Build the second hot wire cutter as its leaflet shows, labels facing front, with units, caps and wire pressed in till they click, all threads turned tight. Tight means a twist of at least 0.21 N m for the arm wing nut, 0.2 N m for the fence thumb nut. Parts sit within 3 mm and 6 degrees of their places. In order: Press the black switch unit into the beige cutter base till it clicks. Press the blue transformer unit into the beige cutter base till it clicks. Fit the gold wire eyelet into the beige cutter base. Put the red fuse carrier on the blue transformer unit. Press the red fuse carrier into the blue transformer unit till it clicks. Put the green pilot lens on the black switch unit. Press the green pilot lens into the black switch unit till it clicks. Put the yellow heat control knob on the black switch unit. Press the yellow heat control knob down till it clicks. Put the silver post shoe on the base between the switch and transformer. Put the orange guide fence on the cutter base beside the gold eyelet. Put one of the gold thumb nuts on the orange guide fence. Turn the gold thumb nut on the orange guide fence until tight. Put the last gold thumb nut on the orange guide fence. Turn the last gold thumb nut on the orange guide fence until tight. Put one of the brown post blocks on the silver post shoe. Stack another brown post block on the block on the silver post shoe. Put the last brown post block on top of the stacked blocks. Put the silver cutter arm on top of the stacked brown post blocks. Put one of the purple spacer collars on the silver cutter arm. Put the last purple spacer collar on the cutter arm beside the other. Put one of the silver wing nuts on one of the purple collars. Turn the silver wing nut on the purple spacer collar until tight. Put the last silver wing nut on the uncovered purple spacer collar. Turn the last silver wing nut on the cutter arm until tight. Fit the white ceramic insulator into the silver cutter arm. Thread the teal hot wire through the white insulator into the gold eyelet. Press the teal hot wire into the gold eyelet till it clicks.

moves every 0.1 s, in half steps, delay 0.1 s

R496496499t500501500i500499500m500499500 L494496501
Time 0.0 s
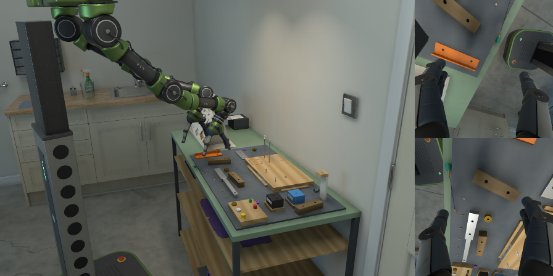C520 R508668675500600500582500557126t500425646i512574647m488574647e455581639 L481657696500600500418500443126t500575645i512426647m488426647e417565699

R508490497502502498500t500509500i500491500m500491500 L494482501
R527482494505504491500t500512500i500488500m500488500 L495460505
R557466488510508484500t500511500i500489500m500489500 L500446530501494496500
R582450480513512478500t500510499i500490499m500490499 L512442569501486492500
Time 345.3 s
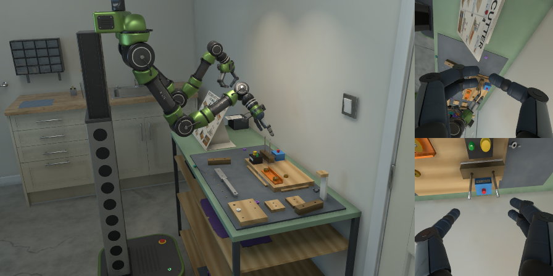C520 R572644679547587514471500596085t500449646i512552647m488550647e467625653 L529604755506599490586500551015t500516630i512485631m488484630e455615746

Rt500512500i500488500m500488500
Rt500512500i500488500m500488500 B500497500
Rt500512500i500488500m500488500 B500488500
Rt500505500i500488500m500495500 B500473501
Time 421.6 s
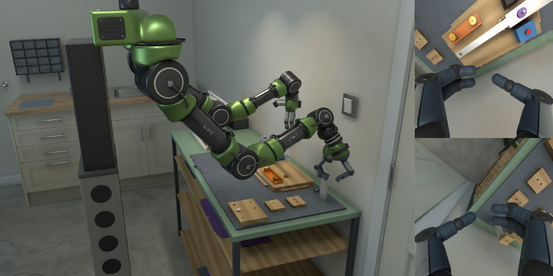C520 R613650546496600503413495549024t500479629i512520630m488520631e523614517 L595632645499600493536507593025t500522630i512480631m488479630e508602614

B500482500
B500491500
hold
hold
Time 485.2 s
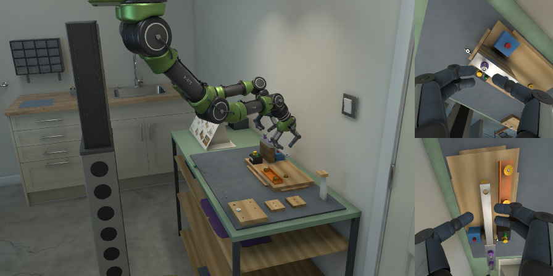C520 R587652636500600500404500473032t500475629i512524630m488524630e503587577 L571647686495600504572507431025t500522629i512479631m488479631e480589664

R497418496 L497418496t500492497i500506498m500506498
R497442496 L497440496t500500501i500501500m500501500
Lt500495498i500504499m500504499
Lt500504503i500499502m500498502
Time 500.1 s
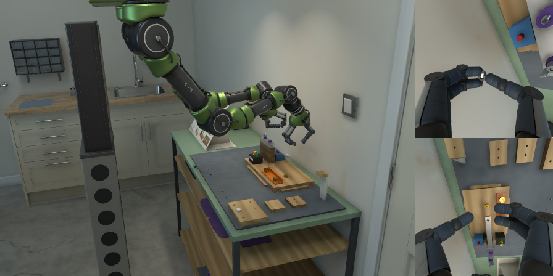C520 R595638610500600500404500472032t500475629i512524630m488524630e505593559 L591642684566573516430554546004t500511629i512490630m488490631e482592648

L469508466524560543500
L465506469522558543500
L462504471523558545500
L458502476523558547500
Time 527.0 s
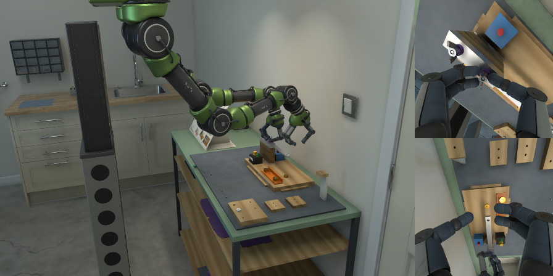C520 R595638610500600500404500472032t500475629i512524630m488524630e505593559 L575656672482597516575524438011t500515630i512486631m488487631e489586652

Li500506499m500506499
Lt500499499i500501499m500501499
Lt500491494i500505496m500505496
Lt500483489i500510493m500510493
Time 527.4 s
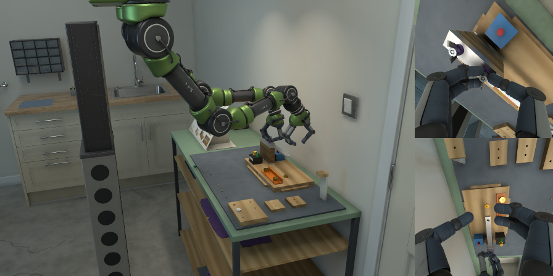C520 R595638610500600500404500472032t500475629i512524630m488524630e505593559 L575656672482597516575524438006t500514630i512491631m488491631e488586652

L498498498500502500500t500479485i500514491m500514491
L498496498500512500500t500482487
L496496499500524500500t500483488
L496496499500542500500
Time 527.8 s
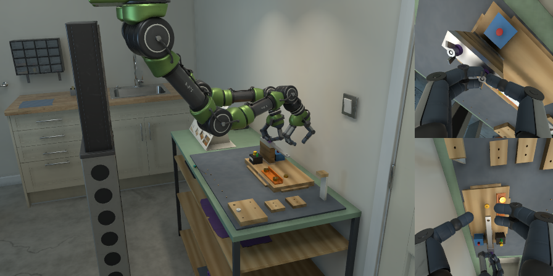C520 R595638610500600500404500472032t500475629i512524630m488524630e505593559 L575656672482597516574524437002t500510628i512491630m488492630e489586652

L496496499500556502500i500515491
L496496499500564502500
L496496499502568502500
L496496499500568500500
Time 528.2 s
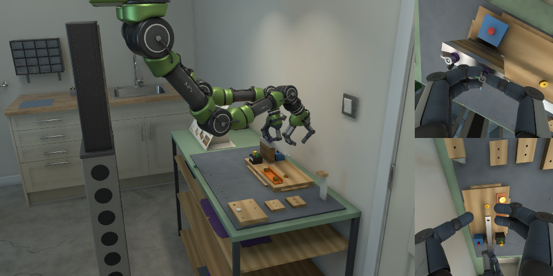C520 R595638610500600500404500472032t500475629i512524630m488524630e505593559 L575656672488597520552524418002t500510628i512491631m488492630e490585652

L494496499500568502500
L494496499500568502500
L494496499502568502500
L494496499502568500500
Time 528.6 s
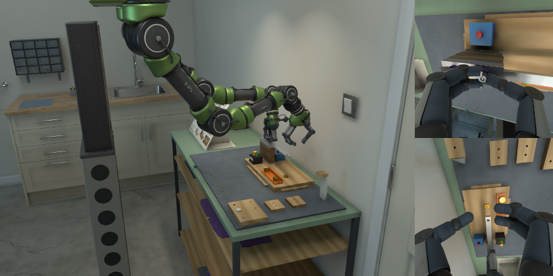C520 R595638610500600500404500472032t500475629i512524630m488524630e505593559 L575656672497597523515524404002t500510628i512491631m488492630e491583653

L494496499502568500500
L496496499502568502500
L496496499502568502500
L496496499502568502500t500484489i500516489
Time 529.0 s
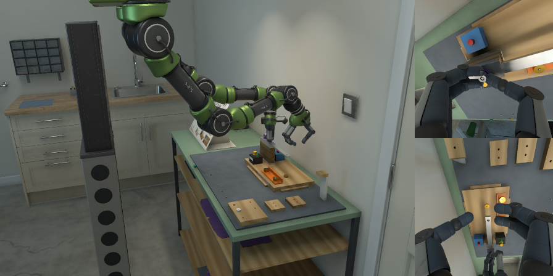C520 R595638610500600500404500472032t500475629i512524630m488524630e505593559 L575656672507597523475524406002t500510628i512491631m488492630e493582653

L494496499500568500500
L496496499500568500500
L494496499502568500500
L496496499502568500500
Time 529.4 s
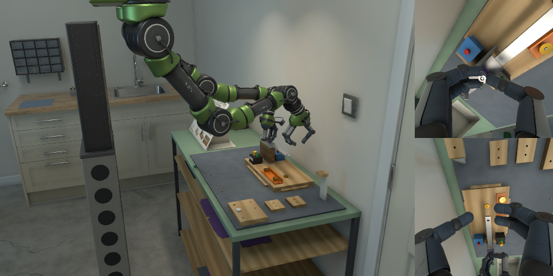C520 R595638610500600500404500472032t500475629i512524630m488524630e505593559 L575656672516597518439524424002t500510628i512491631m488492630e495579653

L496496499502568500500
L496496499502568500500
L496496499502570500500
L494496501502570500500
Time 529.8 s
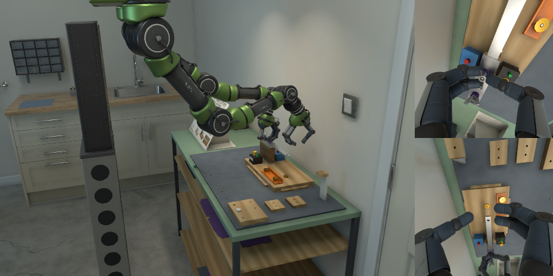C520 R595638610500600500404500472032t500475629i512524630m488524630e505593559 L576656672522597511414524455002t500510628i512491631m488492630e496578653

L496496501502568500500
L496496501502568500500
L496496499502566500500t500485490i500516488m500513490
L496496499502558498500
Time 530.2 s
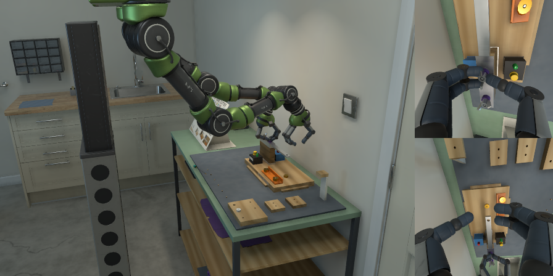C520 R595638610500600500404500472032t500475629i512524630m488524630e505593559 L576656672524597501403524493002t500510628i512491631m488492630e497578652

L496496499502544498500
L496496499502528498500
hold
hold
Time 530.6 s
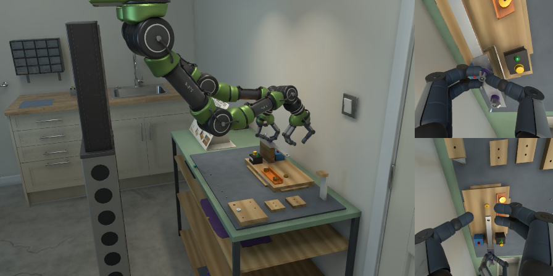C520 R595638610500600500404500472032t500475629i512524630m488524630e505593559 L576656672523597495405524521002t500510628i512490631m488493630e496578652

Lt500485491i500518487m500513491
L496496499500500498500
Lt500489494i500514491m500510494
Lt500496498i500505497m500504498
Lt500501500i500499500m500499500
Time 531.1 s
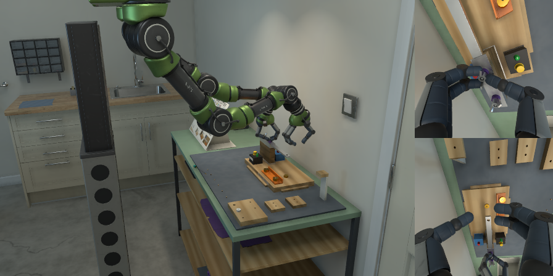C520 R595638610500600500404500472032t500475629i512524630m488524630e505593559 L576656672523597494406524523002t500510628i512490631m488492630e496578652

Lt500502500i500498500m500498500
Lt500504500i500497500m500497499
Lt500504500i500496499m500496499
Lt500510501i500490499m500488500
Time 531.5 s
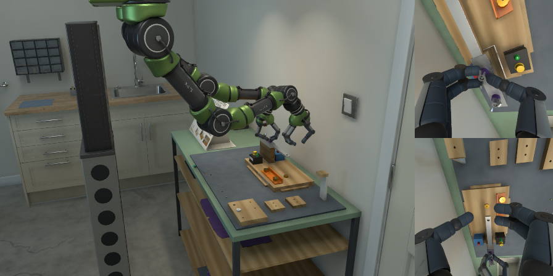C520 R595638610500600500404500472032t500475629i512524630m488524630e505593559 L575656672524597494406524523008t500513628i512487632m488490630e496579652

Lt500508501i500492499
Li500495500m500492501
Lm500497500
L496498499500498500500
